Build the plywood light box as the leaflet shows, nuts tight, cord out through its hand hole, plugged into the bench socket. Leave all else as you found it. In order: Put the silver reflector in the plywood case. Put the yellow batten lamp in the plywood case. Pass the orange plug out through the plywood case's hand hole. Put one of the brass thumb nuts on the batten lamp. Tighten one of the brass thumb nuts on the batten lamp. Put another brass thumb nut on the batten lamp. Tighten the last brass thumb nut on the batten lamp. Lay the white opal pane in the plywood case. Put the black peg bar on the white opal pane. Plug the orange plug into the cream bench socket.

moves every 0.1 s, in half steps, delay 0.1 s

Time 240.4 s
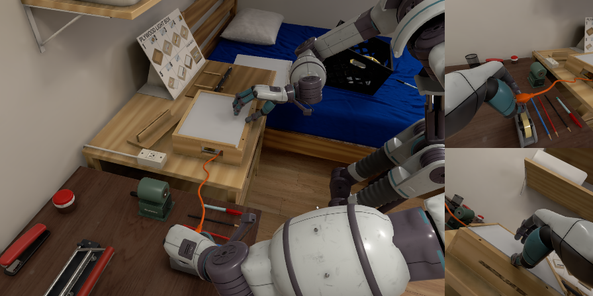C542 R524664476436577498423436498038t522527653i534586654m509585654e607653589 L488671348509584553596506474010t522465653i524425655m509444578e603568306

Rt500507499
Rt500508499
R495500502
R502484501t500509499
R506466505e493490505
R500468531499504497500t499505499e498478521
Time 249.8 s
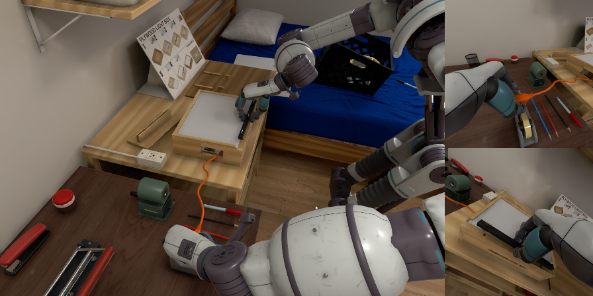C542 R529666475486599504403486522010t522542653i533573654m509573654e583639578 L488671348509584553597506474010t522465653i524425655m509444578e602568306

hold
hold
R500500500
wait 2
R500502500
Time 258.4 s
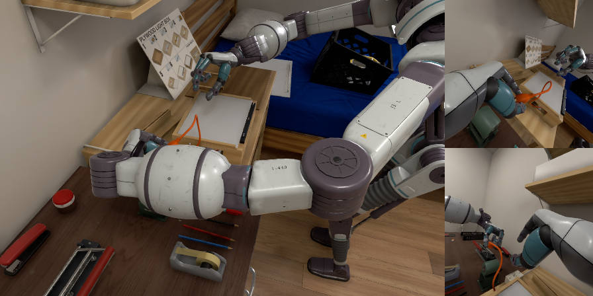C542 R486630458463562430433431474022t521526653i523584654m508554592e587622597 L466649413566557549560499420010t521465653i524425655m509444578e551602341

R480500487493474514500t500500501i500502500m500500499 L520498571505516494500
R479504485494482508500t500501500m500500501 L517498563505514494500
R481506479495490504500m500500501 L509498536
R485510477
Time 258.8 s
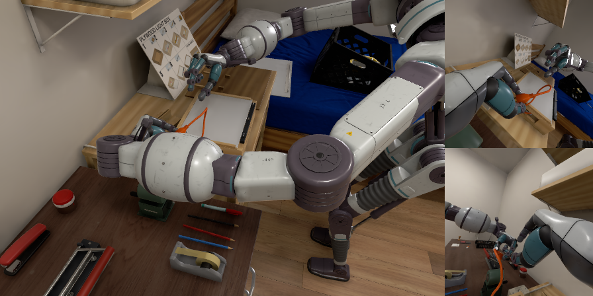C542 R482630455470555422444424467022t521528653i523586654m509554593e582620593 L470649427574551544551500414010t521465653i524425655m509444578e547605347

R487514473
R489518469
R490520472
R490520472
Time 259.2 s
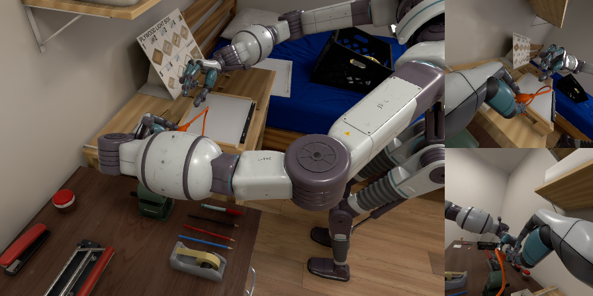C542 R479633449471555422445423467021t521529653i523587654m509554593e579623588 L470649427574551544552500414010t521465653i524425655m509444578e547605347

R489520474
R490518470
R490518472
R490518475
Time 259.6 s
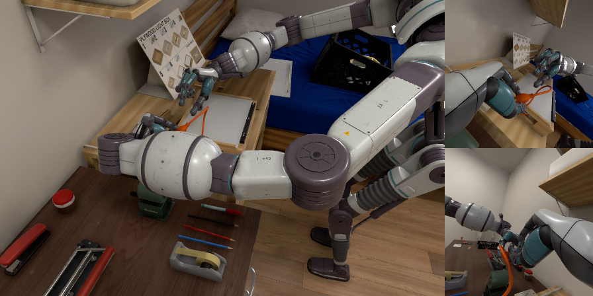C542 R477637443471555422445423467021t521529653i523587654m509554593e577627581 L470649427574551544552500414010t521465653i524425655m509444578e547605347

R496510487
hold
hold
R500500500
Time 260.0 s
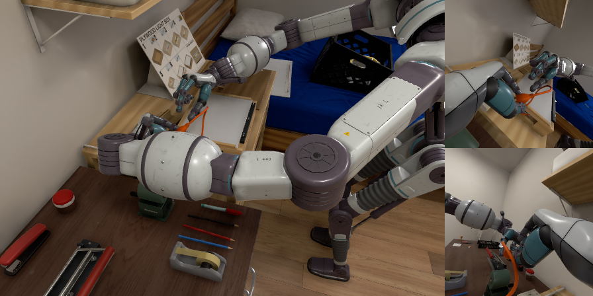C542 R476639441470555422445423467021t521529653i523587654m509554593e576628580 L470649427574551544552500414010t521465653i524425655m509444578e547605347

hold
hold
hold
R499500497
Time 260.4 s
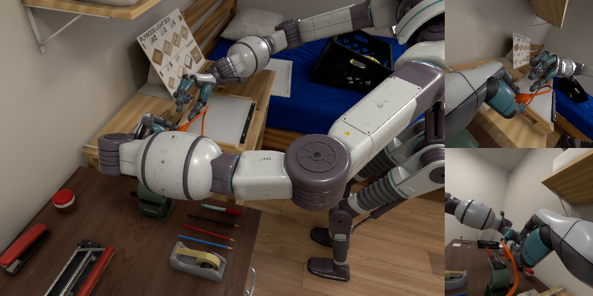C542 R476639440470555422445423467021t521529653i523587654m509554593e576628579 L470649427574551544552500414010t521465653i524425655m509444578e547605347

hold
R500500500
hold
R500500500
R500504491
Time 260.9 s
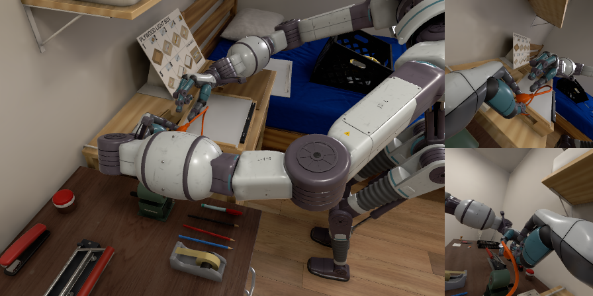C542 R476639440470555422445423467021t521529653i523587654m509554593e576628579 L470649427574551544552500414010t521465653i524425655m509444578e547605347

R500512478
R499518470
R497518471497500501500
R495518475
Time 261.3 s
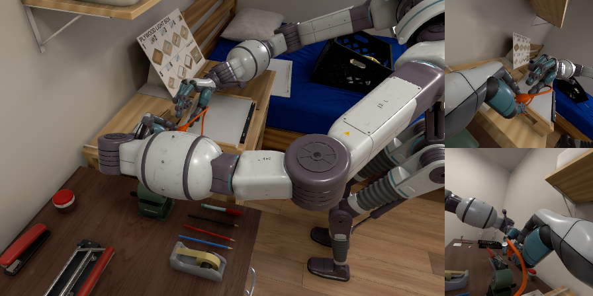C542 R476642435470554421445423468021t521529653i523587654m509554593e576632574 L470649427574551544552500414010t521465653i524425655m509444578e547605347

R494518477
R491514478
R492514476
R495512484 Lt505477493i503521492
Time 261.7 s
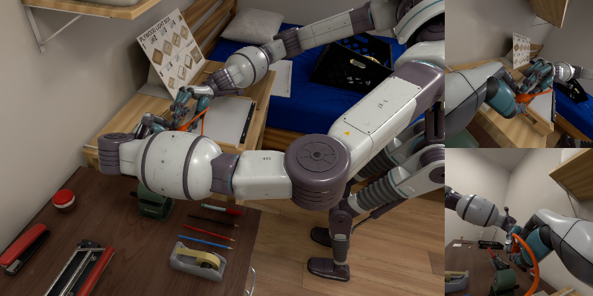C542 R474645430471553421445423468021t521529653i523587654m509554593e575635569 L470649427574551544552500414010t521465653i524425655m509444578e547605347

hold
hold
Rt500501500i499501500
Rt500505500i500497500
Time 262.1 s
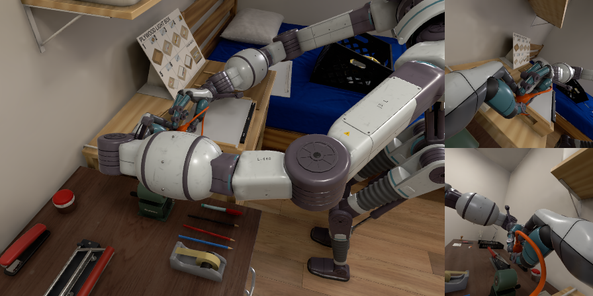C542 R474646429470553421445423468021t521529653i523587654m509554593e575635568 L470649427574551544552500414010t522465653i524425655m509444578e547605347

hold
Rt500505500
Rt500501500i500496500
Rt500499500
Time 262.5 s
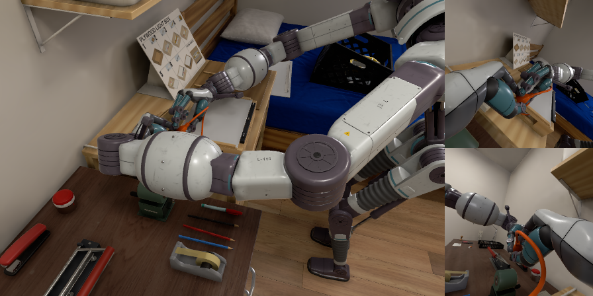C542 R474646429470554421445423468016t522533653i523584654m509554593e575635568 L470649427574551544552500414010t522465653i524425655m509444578e547605347

Ri500496500
Ri501496500
hold
Ri500496500
Ri500496500
hold
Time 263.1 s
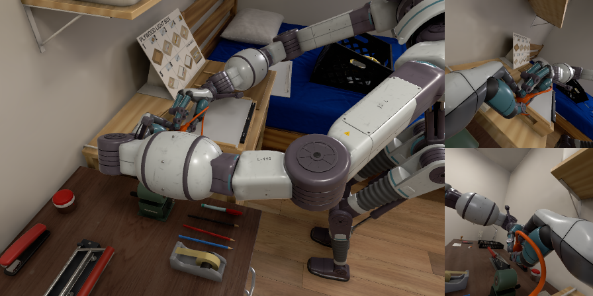C542 R474646429470554421445423468014t521532653i523578655m509554593e575635568 L470649427574551544552500414010t522465653i524425655m509444578e547605347

Ri501496500
Ri501496500
hold
Rt500504500i500499500
Rt501516497i502488496m500500497
Rt502526493i503478491m500499496
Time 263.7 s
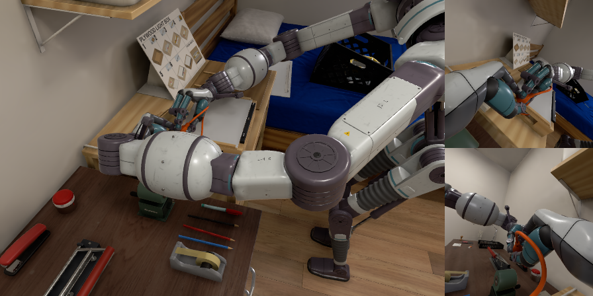C542 R474646429470554421445423468011t522532653i524574655m509554593e575635568 L470649427574551544552500414010t522465653i524425655m509444578e547605347

Rt503531490i505472488
Rm500500496 Lt503476493
Rm500500496
Rm500500496
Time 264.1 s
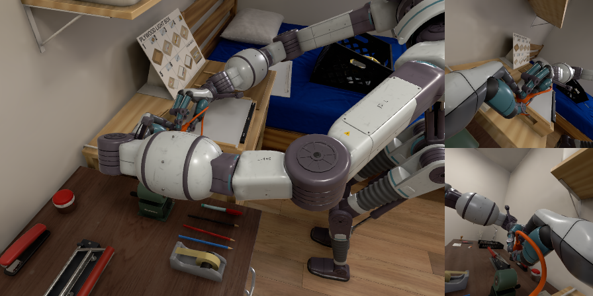C542 R474646429470554421445423468007t521535653i524572654m509554588e575635568 L470649427574551544552500414010t522465653i524425655m509444578e547605347

Rt503530490i505472488m500500496
hold
Rm500500496
hold
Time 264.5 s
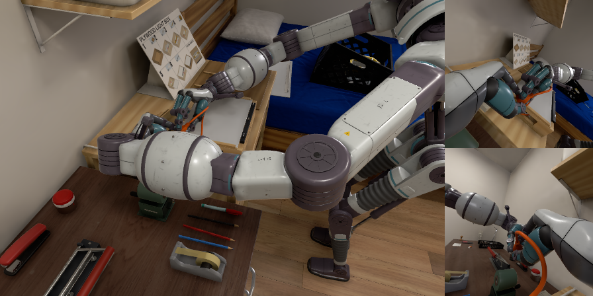C542 R474646429470554421445423468007t521536653i527572655m509554584e575636568 L470649427573551545552500414011t522466653i524426654m509444578e547605347

Rm500500497
hold
Ri502472488m500501498
hold
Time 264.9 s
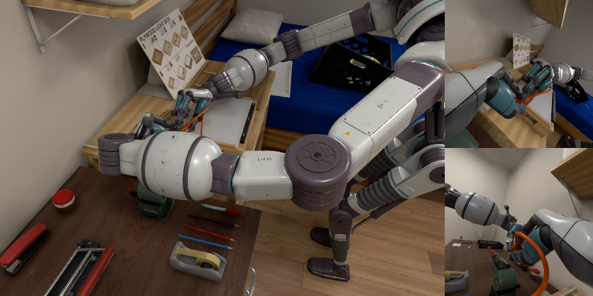C542 R474646429470553421445423468007t521535653i527572655m509554580e575636568 L470649427573551545552500415011t522466653i524426654m509444578e547605346

hold
R499498502 Lt502483496i502513496
Lt500496499i500503499
Lt500501500i500499500
hold
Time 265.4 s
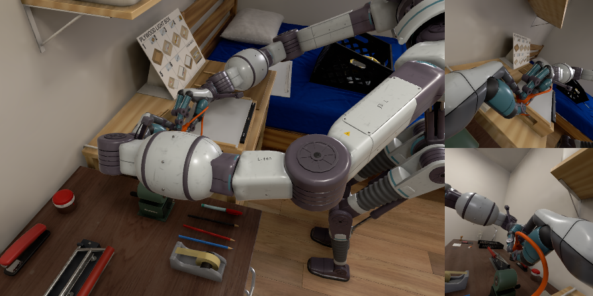C542 R474646429470553421445423468008t521535653i526572655m509555579e575635568 L470649427573551545552500414012t521467653i524425654m509444578e547605347

Lt500501500
Lt500501500i500500499
Lt500504500i499498500
Lt500506500i499490500m500501505
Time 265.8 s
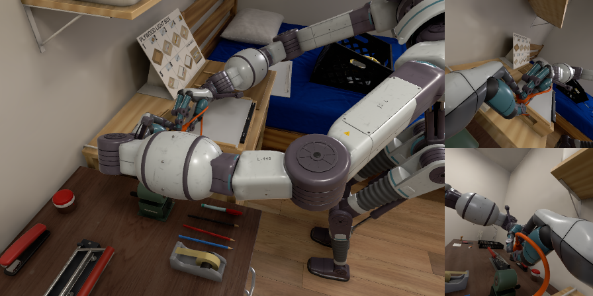C542 R474646429470553421445423468007t519536653i526572655m509555579e574635568 L470649427574551544552500414014t521468653i524423654m509444578e547605347

Lt500505500i498488500
Lt500501500m500501510
Li499497500m500501509
Li500501500m500500508
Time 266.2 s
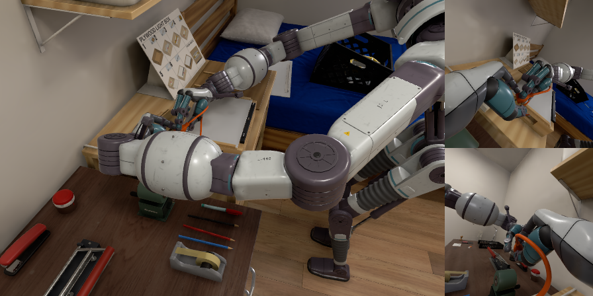C542 R474646429470554421445423468007t517536653i526572655m509555579e574635568 L470649427574551544552500414024t521473653i522411654m509446586e547605347

L493502496t500499500m500500504
L472506485m500499503e479496523
L453510474
R500500500 L446512465500500504500
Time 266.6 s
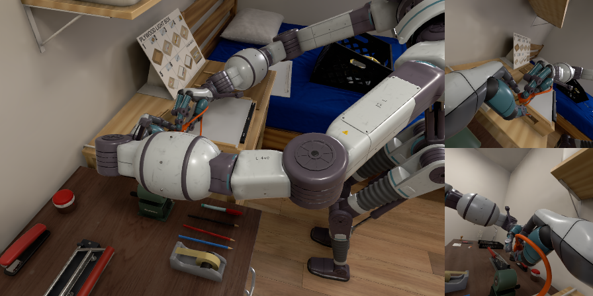C542 R474646429470554421445423468007t517536653i526572655m509555579e574635568 L466650425574551544552500414022t521472653i522412654m509446592e543605351

L446512461499498511500
L449508454500494522500
L452508449500490531500
L455512457500488536500
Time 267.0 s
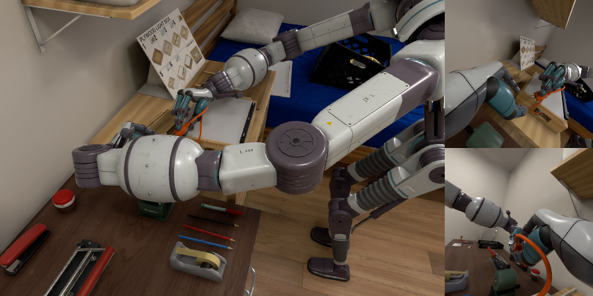C542 R474646429470554421445423468007t517536653i526572655m509555579e574635568 L454652416566559547554507416022t521471653i522412654m509445593e540605356

R497502501502502496500 L455510475501488538500e510494485
R484510505503510486500 L455512491499488538500e511496483
R472512510501520476500 L454510501499488538500e513502484
R472518510501524471500 L457514509500488536500e514512485
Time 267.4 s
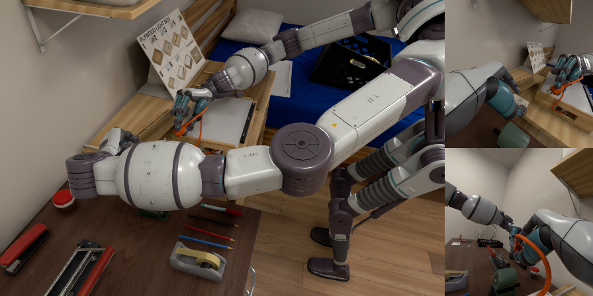C542 R471647430470556423439427470007t517536653i526572655m509555579e574634567 L444655411544573552557522421022t521471653i522412654m509445593e542605354

R470516510504524471500 L455512513501488537500e514512487
R468514510504524471500 L457514514501488537500
R468514510504524471500e485484486 L456514516501488537500
R468516510503524472500e483482485 L456514516501486538500
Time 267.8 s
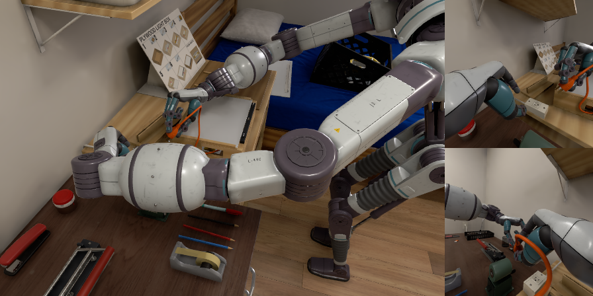C542 R465651432471564429420443481007t517536653i526572655m509555579e571632565 L433658414519581555556537426022t521471653i522412654m509445593e544608352

R469514509503524472500e481484479 L456514516501486538500
R470518510504524471500 L458518517501488537500
R469514509504524471500 L457516518501488537500e510542512
R466516509504524471500 L456518516501488537500e511550517
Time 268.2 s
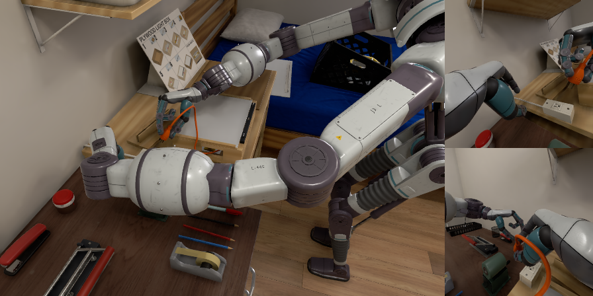C542 R458655435474571435408462496007t517536653i526572655m509555579e567629561 L423662418492582556550552431022t521471653i522412654m509445593e546615354

R468516510506524471500 L455518513501488537500e510550521
R468516510506524471500 L456520516501488537500e507550526
R469512509503524472500 L461514514501488534500e506546528
R469516509504524471500 L478508509e506530519
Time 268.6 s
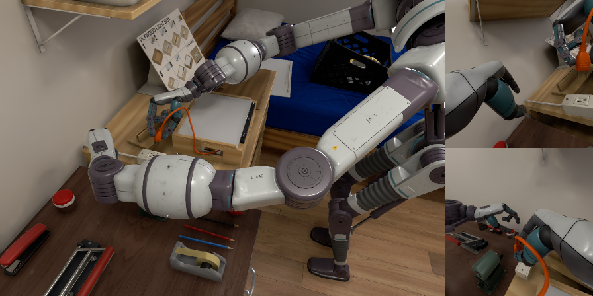C542 R451659437479578440402483512007t517536653i526572655m509555579e563624554 L412665421467576555540564435022t521471653i522412654m509445593e547625359

R473520509505522473500 Le504512506
R477522506504516479500
R481528506503510486500
R484534505503506495500
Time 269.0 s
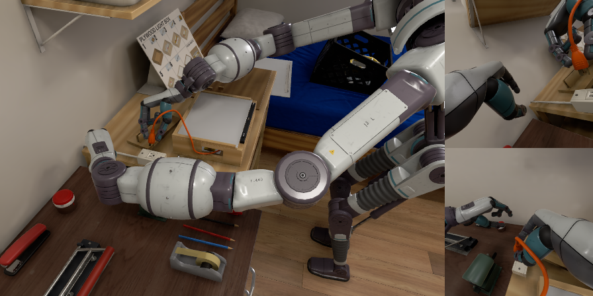C542 R446663439485582444403500525006t516536653i526572655m509555579e559622546 L410666422461575554538566436022t521471653i522412654m509445593e547626360

R488538505
R492540503e504510488
R492534503500500500500
R495518502
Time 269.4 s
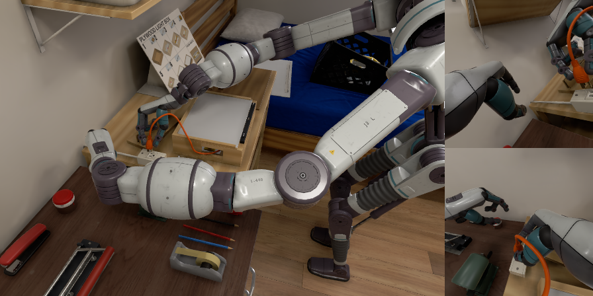C542 R443672440486582445404501526006t517536653i526572655m509555579e560624543 L410666422461575554538566436022t521471653i522412654m509445593e547626360

R500506500
L500500500
hold
hold
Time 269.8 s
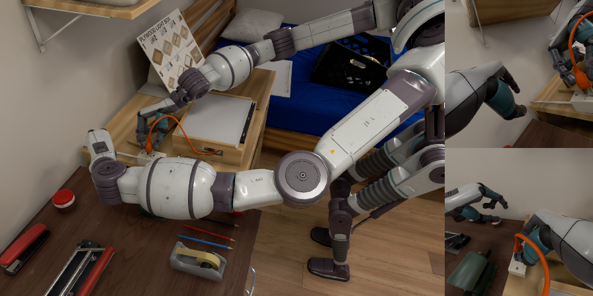C542 R443673440486582445404501526006t517536653i526572655m509555579e560624543 L410666422461575554538566436022t521471653i522412654m509445593e547626360

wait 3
R500500500500506496500 L501500503
R502500501502512492500
R503500499502512492500e492488489 L500500500
R501502498502512492500e489480490
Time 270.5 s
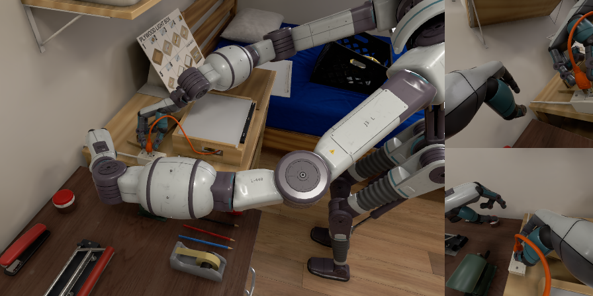C542 R443673440486583446406505532006t517536653i526572655m509555579e559623542 L410666422461575554538566436022t521471653i522412654m509445593e547626360

R501500498503512490500e488476489
R503500499503514490500e488476487
R503500499503514490500e488476487
R501498498502512492500e488476487
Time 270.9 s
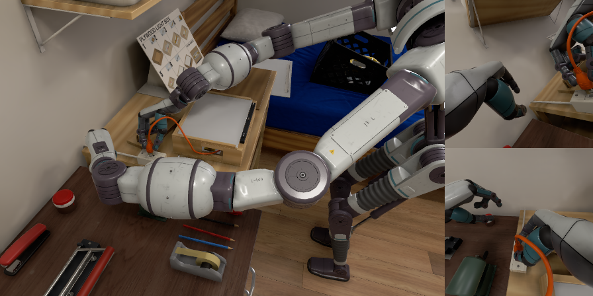C542 R444673440486585449410511542006t517536653i526572655m509555579e557619539 L410666422461575554538567436022t521471653i522412654m509445593e547626360

hold
R500500500501502498500
hold
hold
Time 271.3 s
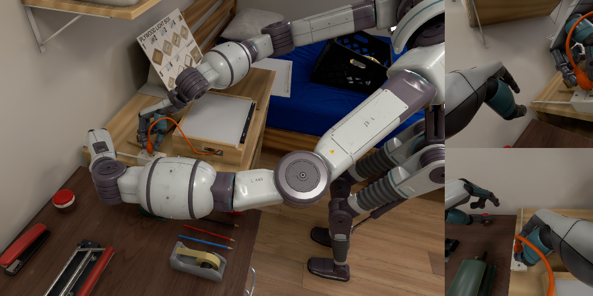C542 R444674440487585450411512545006t517536653i526572655m509555579e556617538 L410666422461575554538566436022t521471653i522412654m509445593e547626360

R499502502499500502500e497494505
R500504504498500504500e497490510
R500508504e497488510
R501508503499498502500e496488507
R501512503500492500500e499494506
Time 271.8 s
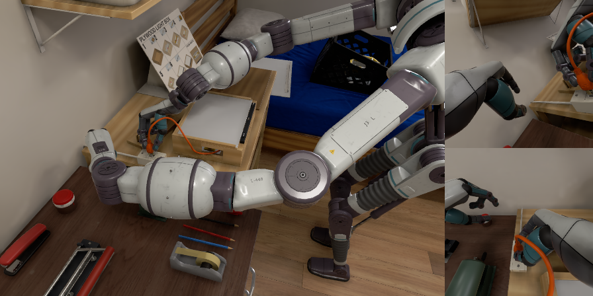C542 R444675441485585449411511544006t517536653i526572655m509555579e555615540 L410666422461575554538566436022t521471653i522412654m509445593e547626360

R499506502500486500500e498496508
R499506502
R501506503500502500500
R501504503500514500500
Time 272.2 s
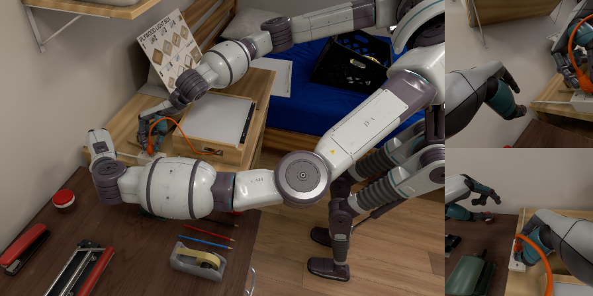C542 R444676441488585448408511539007t517536653i526572655m509555579e555614541 L410666422462575554538566436022t521471653i522412654m509445593e547626360

R504506502500524500500
R503506499500526500500
R502506501503520499500
R499508502503500499500
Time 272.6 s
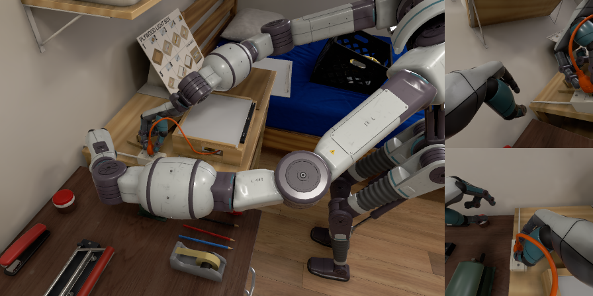C542 R444676441480584450415511552006t516537652i526572655m509555579e556616538 L410666422461575554538566436022t521471653i522412654m509445593e547626360

R498510504502484501500e501494512
R497510505500486500500
R498506504500494500500
hold
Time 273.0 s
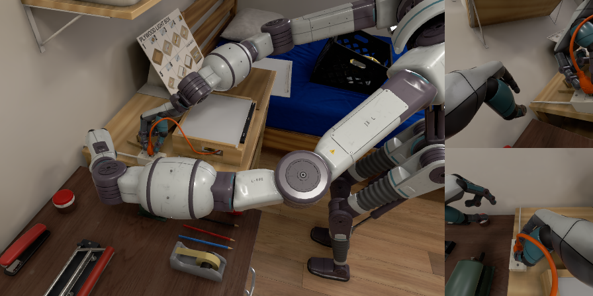C542 R444677441484585449412511546006t517536653i526572655m509555579e556615540 L410666422461575554538566436022t521471653i522412654m509445593e547626360

hold
R498506499513498493500
R498508499522496489500
R498510499520498492500
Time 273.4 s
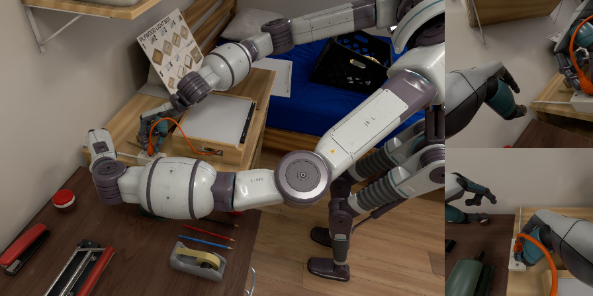C542 R444677441487587453412511545006t517536653i526572655m509555579e554613536 L410666422461575554538566436022t521471653i522412654m509445593e547626360

R501516503512500495500
R502520505508500497500
R501526507506502496500
R501530507506502496500
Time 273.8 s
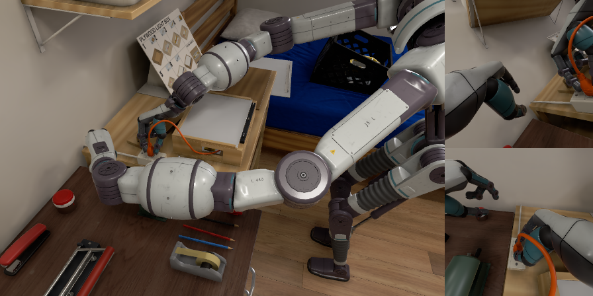C542 R444678441489591460411510545007t518536653i526572655m509555579e553612532 L410666422461575554538567436022t521471653i522412654m509445593e547626360

R501534507506500496500
R501534507
hold
hold
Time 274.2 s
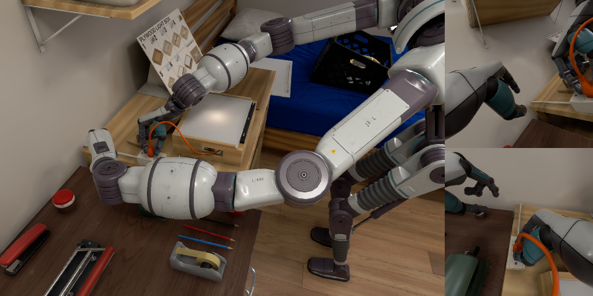C542 R444680441490592461411510545007t519536653i527571655m509555579e553612532 L410666422461575554538566436022t521471653i522412654m509445593e547626360

R501510503
R500498500e495490497
R498494499503502499500
R500492500
